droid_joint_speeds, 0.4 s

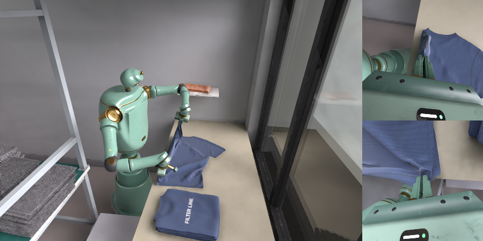R joints 44 49 -48 97 121 -112 -121, 414 -244 894, -23 37 -90, 18 -90 -41, 4. L joints 99 39 -102 111 150 -134 40, 368 233 1015, -32 36 -88, 94 20 -27, 4. Torso joints 363. Base. Camera 896 -1243 1877, -29 83 -47, 94 33 1

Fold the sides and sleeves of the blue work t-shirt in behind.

[-0.13, 0.15, 0.12, 0.28, -0.09, 0.19, 0.01, 0.95, 0.41, -0.03, -0.21, 0.35, 0.30, 0.12, 0.18, 0.95, 0.003, 0.000, 0.000, 0.000]
